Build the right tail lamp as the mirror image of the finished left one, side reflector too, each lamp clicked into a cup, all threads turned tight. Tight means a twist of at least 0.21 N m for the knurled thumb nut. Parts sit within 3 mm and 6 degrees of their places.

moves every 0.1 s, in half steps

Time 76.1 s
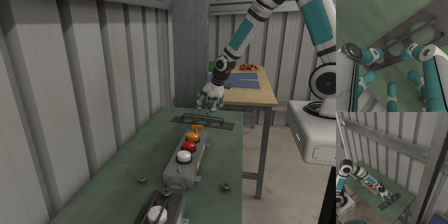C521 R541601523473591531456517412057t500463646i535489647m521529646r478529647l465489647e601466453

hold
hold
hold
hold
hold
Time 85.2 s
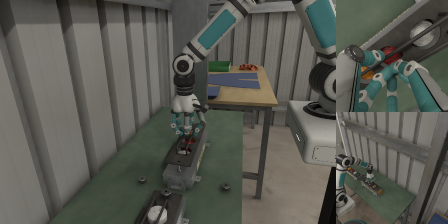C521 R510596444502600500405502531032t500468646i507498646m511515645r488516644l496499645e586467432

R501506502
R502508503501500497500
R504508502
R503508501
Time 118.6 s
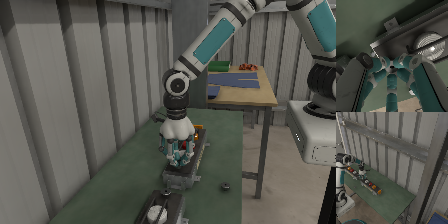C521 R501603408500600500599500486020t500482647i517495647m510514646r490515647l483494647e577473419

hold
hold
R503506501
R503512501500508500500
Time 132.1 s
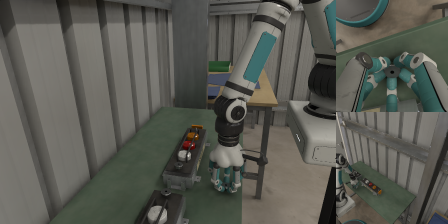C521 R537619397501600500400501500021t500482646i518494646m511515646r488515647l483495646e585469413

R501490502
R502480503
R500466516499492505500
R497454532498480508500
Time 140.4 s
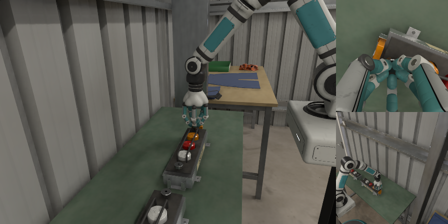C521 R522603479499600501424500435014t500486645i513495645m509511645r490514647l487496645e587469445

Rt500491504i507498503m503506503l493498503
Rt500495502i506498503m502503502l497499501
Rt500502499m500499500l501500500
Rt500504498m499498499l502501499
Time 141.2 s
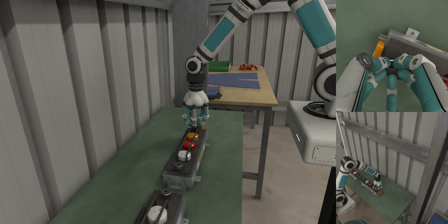C521 R523603479500600500424500435020t500482647i518494648m511515647r489515647l483495647e588469445

R504512500500502500500i504498502
R503510501500536500500i498500499
R503508498499576498500i496501498
R505508497499598498500
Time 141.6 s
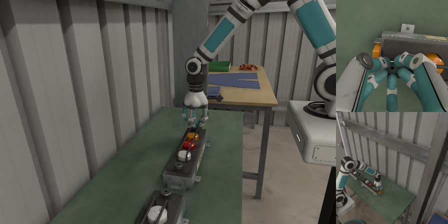C521 R523603479500600500406500467020t500482646i519494648m511514647r489515647l484496645e587469445

R505508497499604498500t500501500l498498502
R503508498497606499500m498500500
R503508498498606501500i498501499
R503508498500604500500i497501499
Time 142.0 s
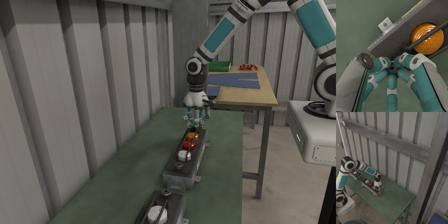C521 R523603479499600501410499543020t500483647i518494647m511514647r489515647l484496645e587469445

R503508498499604498500l498497503
R503508498497606499500i497501499
R503508498498606501500
R503510498498604501500
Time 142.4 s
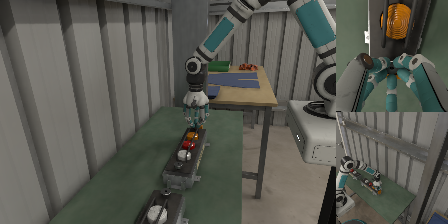C521 R523603479500600500466500594020t500483647i517495647m511515647r489515647l484496646e587469445

R503510498498604501500i498500499m498499499l498496503
R502510499500606500500
R502510499500606500500l497495503
R502510499498604501500
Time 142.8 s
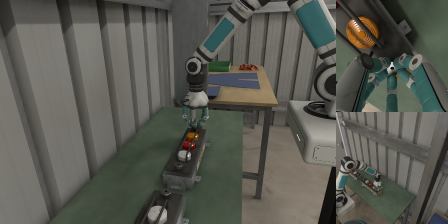C521 R523603479500600500542500591020t500483647i516495646m510515647r489515647l484496646e587469445

R502510499498604501500l496494503
R502510499500606500500i499500499m498498499
R502510499500606500500
R502510499500604500500l496494503
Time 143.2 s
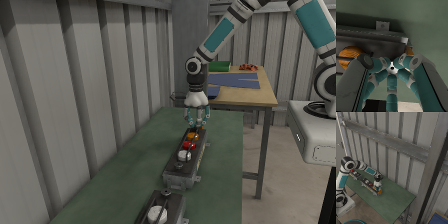C521 R523603479500600499594500534019t500483647i516495646m510515647r489515647l485496646e587469445

R502510499500604500500l495494503
R502510499500602500500l495494503
R502502499502570499500t500499500m499498499l495493503
R502492499502526499500l494493503
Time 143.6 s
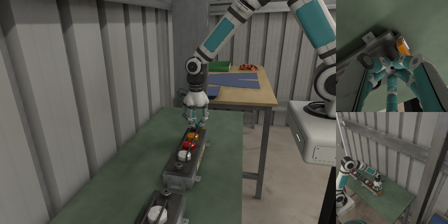C521 R523603479500600500597500476019t500482647i516495646m510514647r489515647l481491648e587469445

R502490499500472500500i500500501l498498501
R503492501500426500500i501500501l502504499
R503496501501404502500t500501500m501501500l503505498
R503498501501398502500l503504498
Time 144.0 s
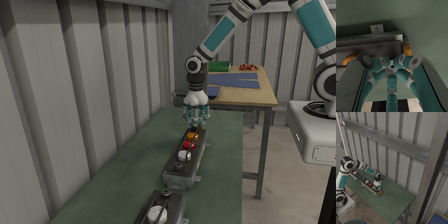C521 R523602479500600500595500530019t500482647i516495647m510513646r489515647l482493648e588469445

R503498501500396500500m501501501
R503498501500396500500
R503500501500398500500
R503500501500398500500
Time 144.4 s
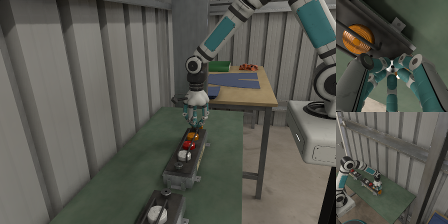C521 R523602479500600500547500589019t500483647i516495647m510514647r489515647l483494647e588469445

R501500502500398500500
R500498500500398500500
R502498499500398500500
R503498501500398500500
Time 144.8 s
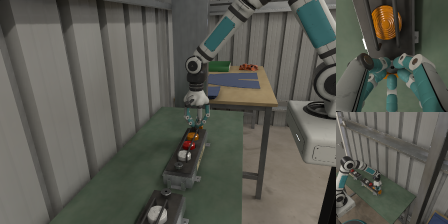C521 R523602478500600500481500598019t500483647i516495647m510514647r489515647l483494647e588469444

R503500501500398500500
R503500501500398500500
R503500501500396500500
R501498502500396500500
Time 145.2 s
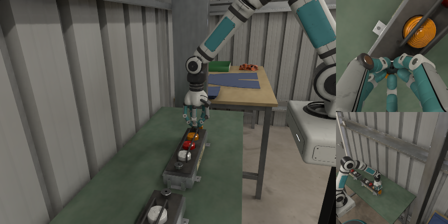C521 R523602479500600500412500548019t500483647i516495647m510514647r489515647l483494647e588469445

R501498502500398500500
R502500499500398500500
R502500499500398500500
R503498501500398500500
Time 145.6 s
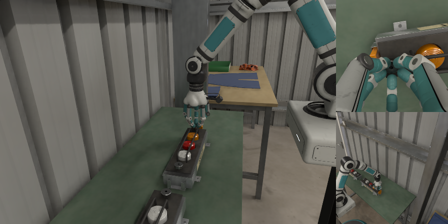C521 R523602479500600500404500473019t500483647i516495647m510514647r489515647l483494647e588469445

R503498501500398500500
R503500501500398500500
R502500499500398500500
R503498501500398500500
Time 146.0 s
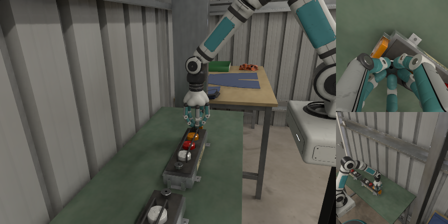C521 R523602479500600500450500414019t500483647i516495647m510514647r489515647l483494647e588469445

R503498501500396500500
R503500501500396500500
R502500499500398500500
R502498499501398502500
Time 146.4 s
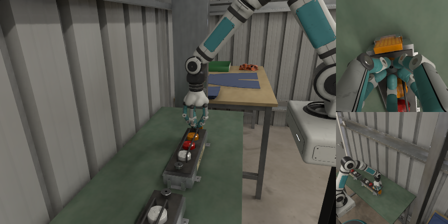C521 R523603479500600500515500401019t500483647i516495647m510514647r489515647l483494647e588469445

R503498501501398502500
R503498501500402500500
R501500502500436500500
R501500502500476500500
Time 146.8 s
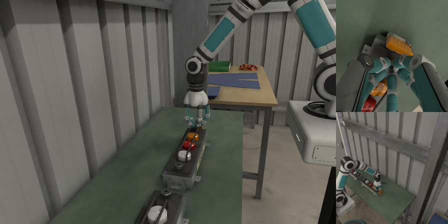C521 R523603479500600500574500432019t500483647i516495647m510514647r489515647l483494647e588469445

hold
hold
R502504499
R502508499500508500500
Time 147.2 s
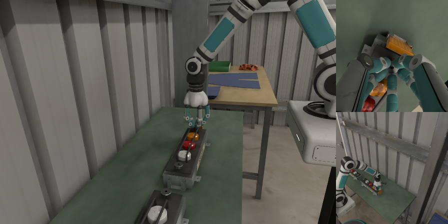C521 R523603479500600500573500432019t500483647i516495646m510514647r489515647l483494647e587469445

R503506501500544500500
R503506498498582501500
R503506498498600501500
R503506498500604500500i502501501
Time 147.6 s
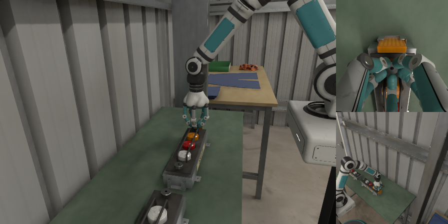C521 R523603479500600500522500403019t500483647i515494646m511514647r489515647l483495647e587469445

R503506498500604500500
R503506498498604501500
R502506499497604499500
R502506499497604499500t500499500i503502502m499501499
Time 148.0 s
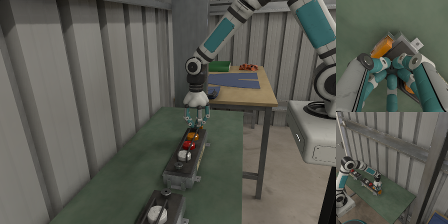C521 R523603479500600500448500414019t500483647i515494646m511514647r489515647l483495647e587469445

R503506498500604500500l501499499
R503506498500604500500
R502506499500604500500i504502502
R503504501498606501500i505502503m500500501l502499500
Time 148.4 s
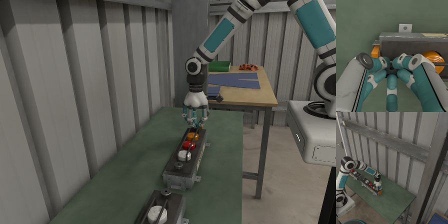C521 R523603479500600500403500475020t500482647i515494646m510515646r489515647l482495646e587469445

R502504499498606501500t500501500
R502506499500604500500i505502503l502499500
R502506499500604500500i506502503
R503504498500604500500i503501501l502499500
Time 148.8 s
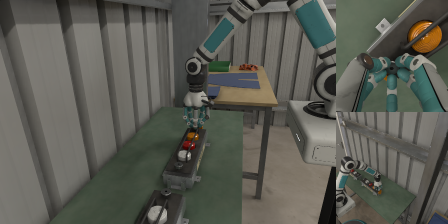C521 R523603479500600500414500550020t500482647i520496649m510514647r489515647l483495646e587469445

R503504498500604500500i499499499
R503504498500604500500i497498498
R503504498498604501500i497498498
R503504498498604501500i498499499
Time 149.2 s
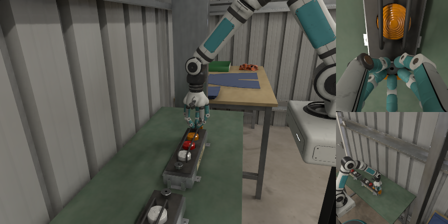C521 R523603479500600500464500593020t500483647i518495647m510515647r489515647l483495647e587469445

R503504498500606500500m500499499l502498500
R503504498500606500500
R502504499498604501500m499499499
R502504499498604501500t500499500
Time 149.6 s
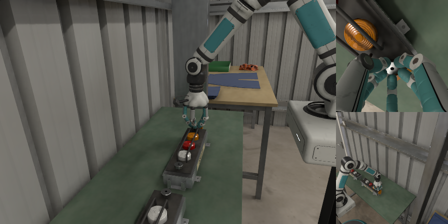C521 R523603479500600500549500587020t500483647i518494647m511515647r489515647l484495646e587469445

R502504499500604500500i498500499
R502504499500604500500r500499500l501497500
R502504499500604500500
R504504500500604500500m498499499
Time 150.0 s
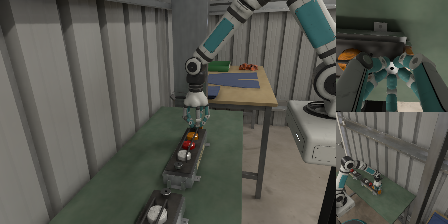C521 R523604479500600500596500529020t500482647i517494647m511514647r489514647l484495646e587469445

R503504498500604500500l501497500
R502502499500596500500t500501500
R502494499500558500500i498501499m497499500
R502486499500510500500r501500500
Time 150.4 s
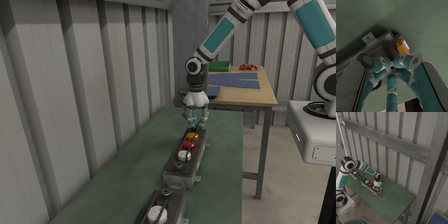C521 R523603479500600500597500476019t500483647i516494646m510514646r489514647l484492646e587469445

R504486500500456500500m498499500l500501500
R503492501500416500500i500500501m501500500r501500500l499502500
R503498501500400500500r499500500
R503500501500398500500i501500500r499500500
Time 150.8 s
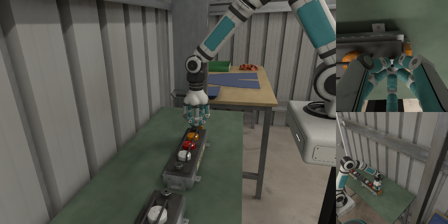C521 R523602479500600500593500536018t500483647i516495647m510514646r490514647l484494646e588468444

R503500501500398500500
R503498501500398500500
R500498500498398501500
R500500500498398501500
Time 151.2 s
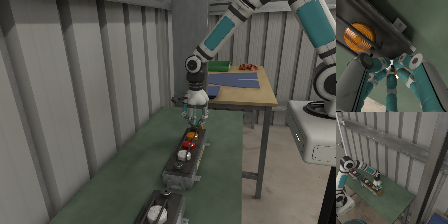C521 R523602479500600500550500587018t500483647i517495646m510514646r489514647l484494646e588468445

R503500501500398500500
R503500501500398500500
R503498501500396500500
R503498501500396500500
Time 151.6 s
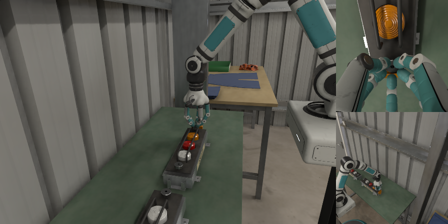C521 R523602479500600500465500594019t500483647i517495646m510514646r489514647l484494646e588469445

R503498501500398500500
R503500501500398500500
R502500499500398500500
R502500499500398500500
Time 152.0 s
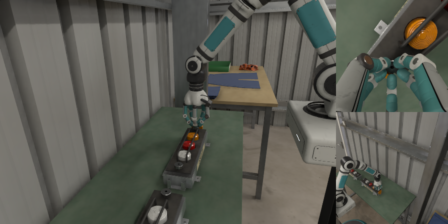C521 R523602478500600500410500543019t500483647i517495646m510514646r489514647l484494646e588469445

R501498502500398500500
R501498502498398501500
R503498501498398501500
R503500501500398500500
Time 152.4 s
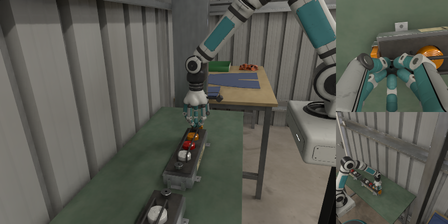C521 R523602479500600499405500468019t500483647i517495646m510514646r489514647l484494646e588469445

R503500501501396502500
R502498499500396500500
R503498501500398500500
R503500501500398500500
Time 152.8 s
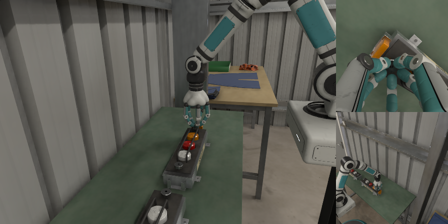C521 R523602479500600500455500411019t500483647i517495646m510514646r489514647l484494646e588469445

R503500501501398502500
R502498499501398502500
R502498499500398500500
R501498502500398500500
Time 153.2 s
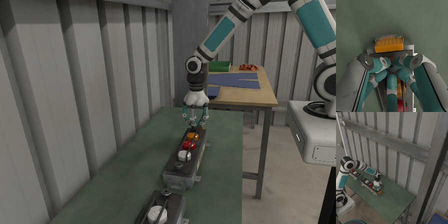C521 R523602478500600500530500405019t500483647i517495646m510514646r489514647l484494646e588469445

R501498502500398500500
R503500501500410500500
R503500501500448500500
hold
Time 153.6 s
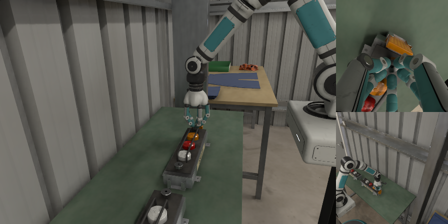C521 R523602479500600500573500432019t500483647i517495646m510514646r489514647l484494646e588469445

hold
R502506499
R502512499500506500500
R503508501500542500500
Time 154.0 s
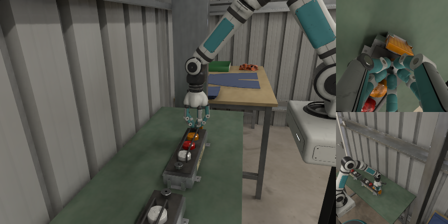C521 R523603479500600500572500431018t500483646i516495646m510514646r489514647l484495646e587469445

R503504501500582500500
R503504498500600500500t500499500i501500501
R503504498500604500500
R504504500498604501500m500501500
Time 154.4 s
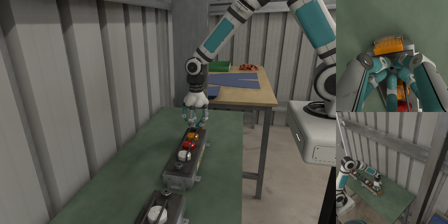C521 R523603479500600500504500400019t500482646i516494646m510514646r489514647l483495646e587469445

R503504501498604501500i501501502
R502504499500606500500
R503506498500606500500i502501502
R503506498500604500500l501499501
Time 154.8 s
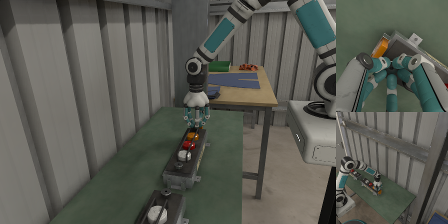C521 R523603479500600500432500426020t500482646i515494646m510514646r489514647l483495647e587469445

R503506501500604500500i503501502
R503506501498604501500i504501502l501498500
R503506501498604501500i504501502l501498500
R503506498500604500500
